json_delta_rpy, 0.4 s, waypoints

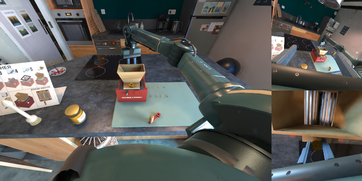R 616 -280 177, 0 0 -100, 16 99 0, 28. L 342 390 476, 58 -81 -7, -78 -58 22, 110. Base. Head -28 44. Camera 102 -38 493, 63 -34 -70, -47 -88 0

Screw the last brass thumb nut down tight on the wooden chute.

{"right": {"position": {"x": -0.9, "y": 0.4, "z": -4.0}, "rotation": {"roll": 0.1, "pitch": 0.0, "yaw": 1.1}, "grip": 0.15}, "left": {"position": {"x": -0.3, "y": -0.1, "z": 0.2}}, "base": {"forward": -0.1, "left": 0.1, "turn_left": 0.0}}
